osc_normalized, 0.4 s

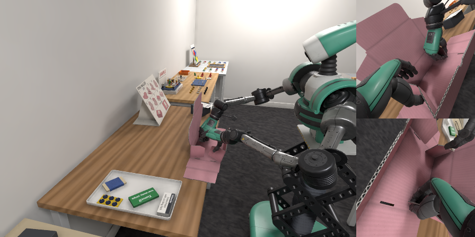R 551 -85 795, 22 -32 -92, 31 92 -25, 0, tips 15 33 124, 21 45 121, 5 45 122, -12 46 120, -27 48 109. L 516 95 862, 32 -27 -91, -70 58 -42, 57, tips 14 -11 124, 21 -83 125, 4 -83 125, -13 -84 121, -28 -86 109. Base. Camera 447 1092 1437, 21 -89 -40, -97 -24 1

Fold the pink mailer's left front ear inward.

[0.000, 0.000, 0.000, 0.000, 0.000, 0.000, 1.00, 0.000, 0.000, 0.000, 0.000, 0.000, 0.000, 0.000, 0.000, 0.000, 0.000, 0.000, 0.000, 0.000, 0.000, 0.000, -0.131, -0.199, -0.029, 0.051, 0.043, -0.179, -0.14, 0.008, -0.003, 0.000, 0.000, 0.000, 0.000, 0.000, 0.000, 0.000, 0.000, 0.000, 0.000, 0.000, 0.000, 0.000, 0.000, 0.000, 0.000]
